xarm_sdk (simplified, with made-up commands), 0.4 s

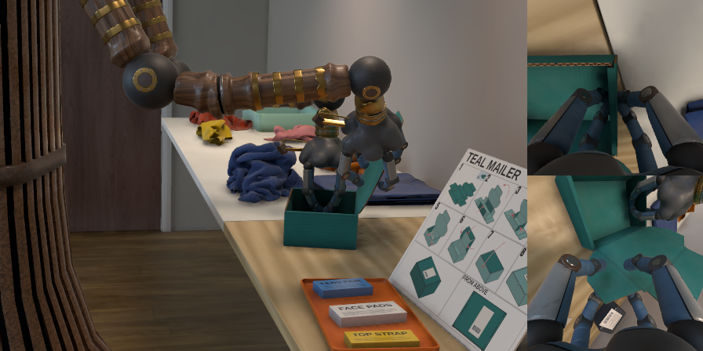R 754 -92 981, 7 64 -76, 81 41 42, 50, tips 0 -34 179, 35 0 179, -1 35 179, -35 0 179. L 639 163 834, 1 -3 -100, -72 70 -3, 9, tips 0 15 176, 14 -2 176, 3 -14 177, -12 3 176. Base. Camera 738 -1822 1323, -12 97 -20, 99 13 3
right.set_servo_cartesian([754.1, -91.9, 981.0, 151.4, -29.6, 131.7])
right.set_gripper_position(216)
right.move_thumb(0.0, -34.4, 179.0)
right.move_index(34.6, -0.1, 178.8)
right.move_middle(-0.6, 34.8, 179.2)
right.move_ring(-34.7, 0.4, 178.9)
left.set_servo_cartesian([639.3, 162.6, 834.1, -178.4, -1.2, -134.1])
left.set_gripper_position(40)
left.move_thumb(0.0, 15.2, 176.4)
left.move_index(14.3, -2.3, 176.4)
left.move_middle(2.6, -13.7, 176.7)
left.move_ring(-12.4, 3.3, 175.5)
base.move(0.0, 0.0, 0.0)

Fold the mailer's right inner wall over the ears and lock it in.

right.set_servo_cartesian([714.4, -99.1, 993.1, 149.5, -27.1, 145.1])
right.set_gripper_position(213)
right.move_thumb(0.0, -35.3, 179.6)
right.move_index(34.9, -0.1, 178.9)
right.move_middle(0.0, 34.7, 179.2)
right.move_ring(-35.0, 0.3, 179.0)
left.set_servo_cartesian([638.4, 161.8, 827.7, -178.4, -1.3, -134.1])
left.set_gripper_position(0)
left.move_thumb(1.0, -1.8, 165.6)
left.move_index(-10.7, 6.7, 158.4)
left.move_middle(-3.3, 12.4, 159.6)
left.move_ring(9.6, -5.7, 160.5)
